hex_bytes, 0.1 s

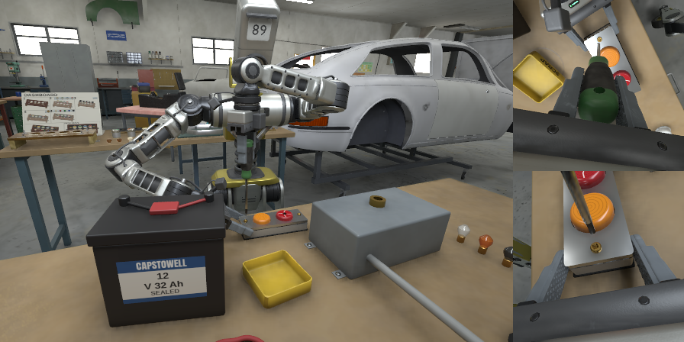R -26 398 661, 80 54 25, 30 0 -95, 71. L -22 198 661, 0 100 -1, 43 1 90, 34. Base. Camera 426, 1 34 94, 100 -2 0

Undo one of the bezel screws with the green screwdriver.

8008008008008008007447FE7FB806808802A79FD0800800800
